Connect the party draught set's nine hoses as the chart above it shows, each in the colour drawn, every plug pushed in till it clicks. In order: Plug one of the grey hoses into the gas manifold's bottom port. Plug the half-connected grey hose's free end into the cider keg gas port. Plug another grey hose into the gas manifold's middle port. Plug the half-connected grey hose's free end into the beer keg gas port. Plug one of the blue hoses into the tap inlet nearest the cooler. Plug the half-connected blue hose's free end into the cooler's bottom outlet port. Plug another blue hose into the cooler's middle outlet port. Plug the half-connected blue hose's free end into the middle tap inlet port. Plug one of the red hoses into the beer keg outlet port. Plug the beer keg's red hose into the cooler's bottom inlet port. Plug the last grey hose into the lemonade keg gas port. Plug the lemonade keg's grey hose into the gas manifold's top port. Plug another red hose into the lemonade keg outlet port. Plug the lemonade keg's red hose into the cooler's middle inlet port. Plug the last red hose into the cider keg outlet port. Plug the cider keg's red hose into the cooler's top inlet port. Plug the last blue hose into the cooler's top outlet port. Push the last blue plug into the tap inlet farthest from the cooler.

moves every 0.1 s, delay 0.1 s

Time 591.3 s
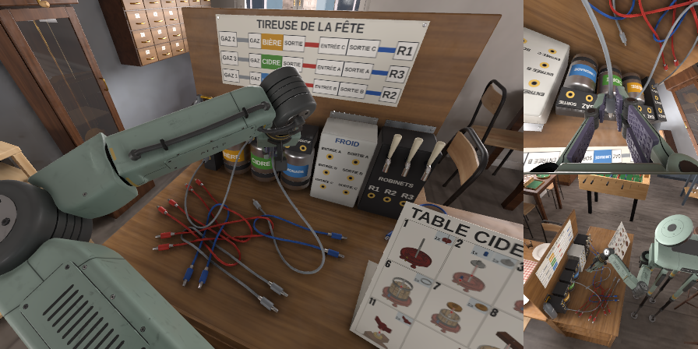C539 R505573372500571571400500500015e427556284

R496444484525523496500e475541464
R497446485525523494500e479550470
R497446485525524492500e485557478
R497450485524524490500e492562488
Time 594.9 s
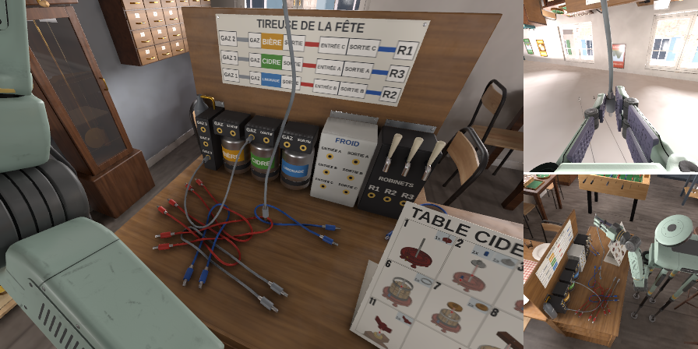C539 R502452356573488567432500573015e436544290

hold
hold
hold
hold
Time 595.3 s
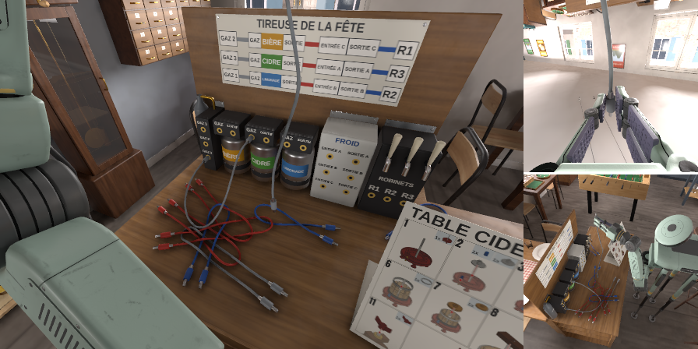C539 R502452356573488567432500573015e436544290

hold
hold
hold
hold
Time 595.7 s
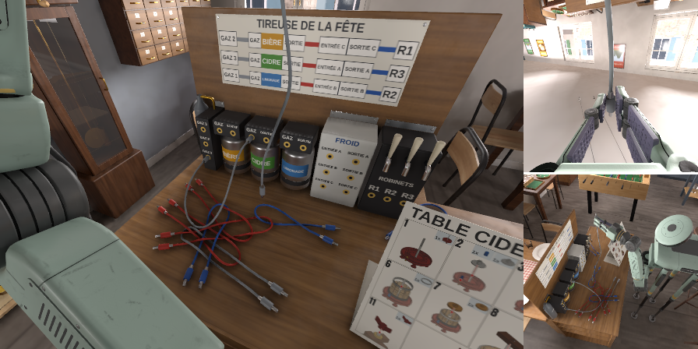C539 R502452356573488567432500573015e436544290

hold
hold
hold
hold
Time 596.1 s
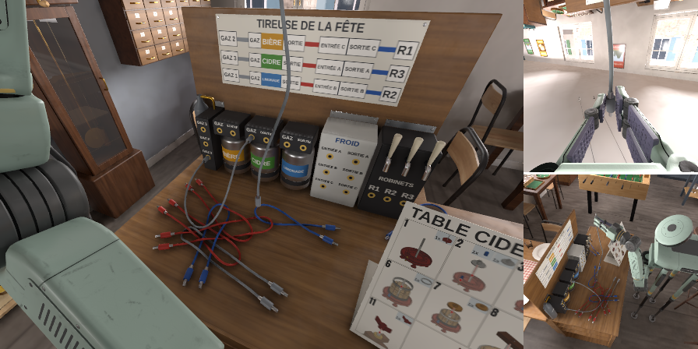C539 R502452356573488567432500573015e436544290

hold
hold
hold
hold
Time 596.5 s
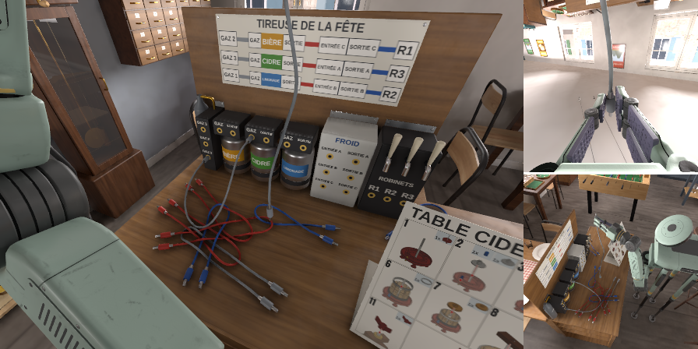C539 R502452356573488567432500573015e436544290

hold
hold
hold
hold
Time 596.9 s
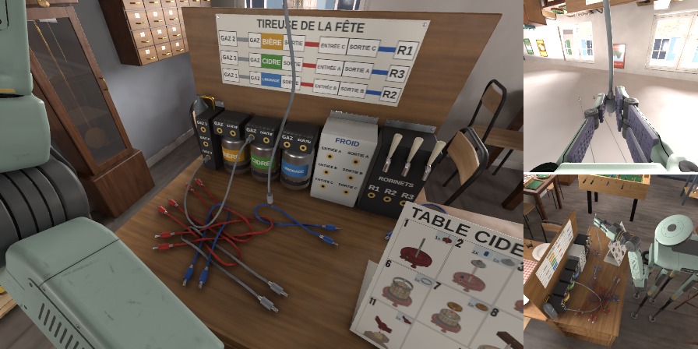C539 R502452356573488567432500573015e436544290

hold
hold
hold
hold
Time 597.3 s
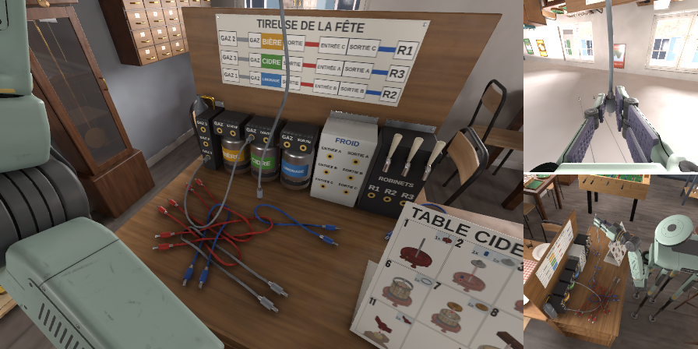C539 R502452356573488567432500573015e436544290

hold
hold
hold
hold
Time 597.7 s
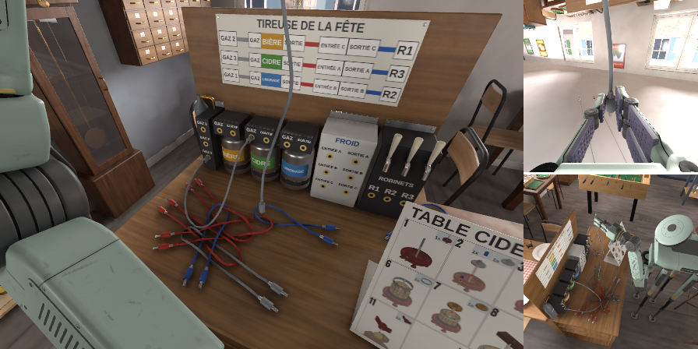C539 R502452356573488567432500573015e436544290

hold
hold
hold
hold
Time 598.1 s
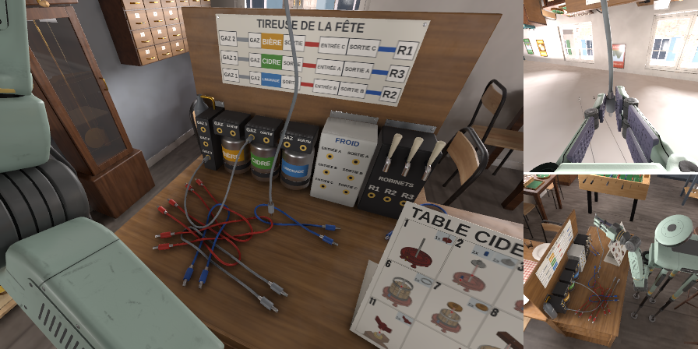C539 R502452356573488567432500573015e436544290

hold
hold
hold
hold
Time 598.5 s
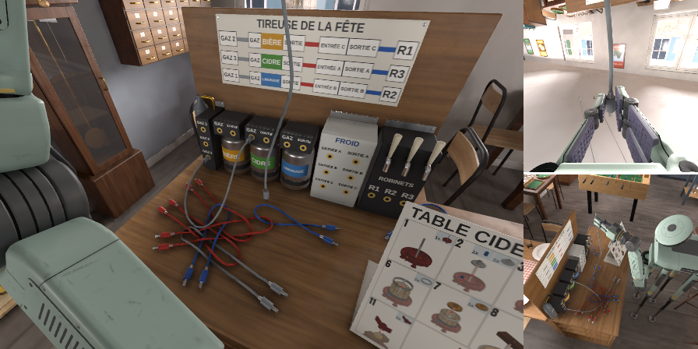C539 R502452356573488567432500573015e436544290

hold
hold
hold
hold
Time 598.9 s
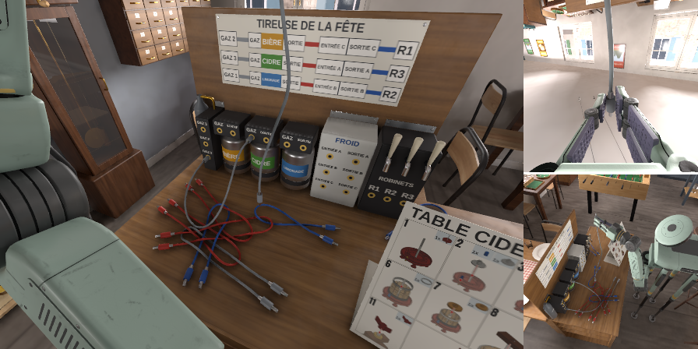C539 R502452356573488567432500573015e436544290

hold
hold
hold
hold
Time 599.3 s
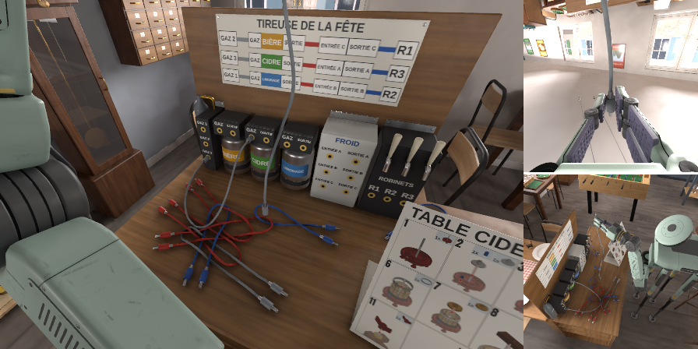C539 R502452356573488567432500573015e436544290

hold
hold
hold
hold
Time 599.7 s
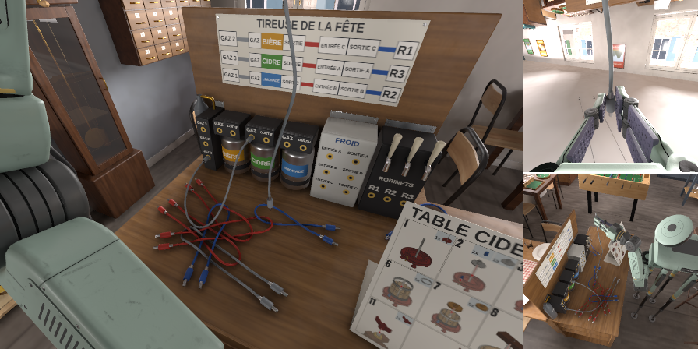C539 R502452356573488567432500573015e436544290

hold
hold
hold
hold
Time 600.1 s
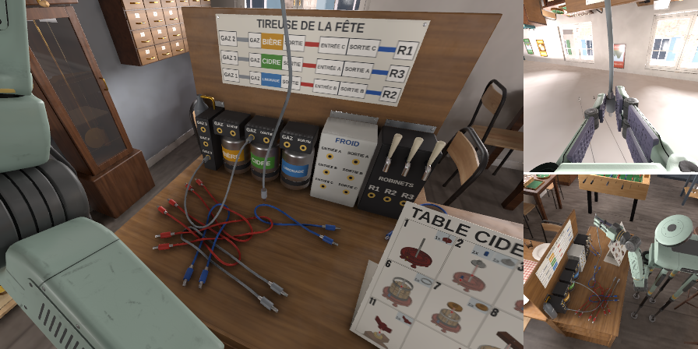C539 R502452356573488567432500573015e436544290

hold
hold
hold
hold
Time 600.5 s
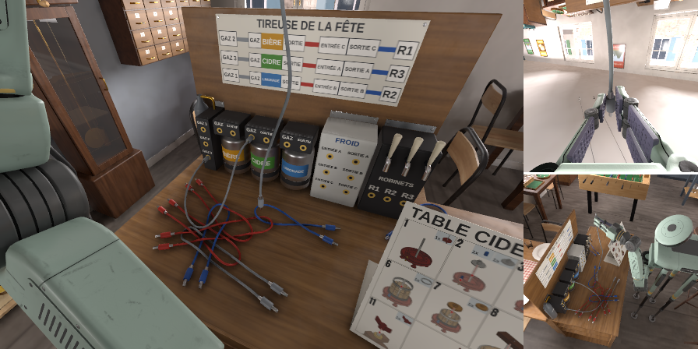C539 R502452356573488567432500573015e436544290

hold
hold
hold
hold
